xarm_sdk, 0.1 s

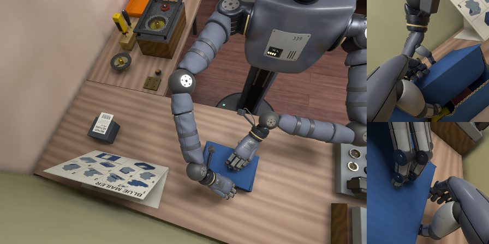R 630 -75 66, 0 1 -100, 10 100 1, 54, tips 14 13 124, 20 82 125, 4 83 125, -13 84 121, -28 87 109. L 512 -66 108, 28 -25 -93, -91 24 -34, 66, tips 13 -8 124, 21 -89 125, 5 -89 125, -13 -87 121, -28 -89 109. Base. Camera 716 -125 929, -33 -23 -91, -33 94 -11
right.set_servo_cartesian([630.1, -75.5, 65.7, 179.1, 0.1, 174.4])
right.set_gripper_position(478)
right.move_thumb(14.3, 13.4, 124.2)
right.move_index(20.3, 81.7, 125.5)
right.move_middle(3.9, 83.1, 125.3)
right.move_ring(-12.7, 84.4, 121.4)
right.move_little(-27.6, 87.0, 109.3)
left.set_servo_cartesian([512.1, -66.0, 108.4, -159.7, -9.0, -108.3])
left.set_gripper_position(587)
left.move_thumb(13.2, -7.8, 124.5)
left.move_index(21.1, -88.7, 125.5)
left.move_middle(4.6, -89.4, 125.1)
left.move_ring(-12.9, -87.2, 121.5)
left.move_little(-27.9, -88.8, 109.3)
base.move(0.0, 0.0, 0.0)

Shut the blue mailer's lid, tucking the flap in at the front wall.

right.set_servo_cartesian([630.0, -75.5, 64.9, 179.1, 0.0, 174.4])
right.set_gripper_position(500)
right.move_thumb(15.4, 11.2, 124.4)
right.move_index(20.5, 83.1, 125.4)
right.move_middle(4.0, 83.3, 125.3)
right.move_ring(-12.7, 84.9, 121.5)
left.set_servo_cartesian([506.5, -65.3, 102.9, -161.6, -6.0, -105.1])
left.set_gripper_position(623)
left.move_thumb(13.2, -3.8, 124.5)
left.move_index(21.1, -91.7, 125.5)
left.move_middle(4.6, -92.4, 125.1)
left.move_ring(-12.9, -91.3, 121.4)
left.move_little(-27.9, -92.8, 108.3)
base.move(-0.2, 0.0, 0.0)
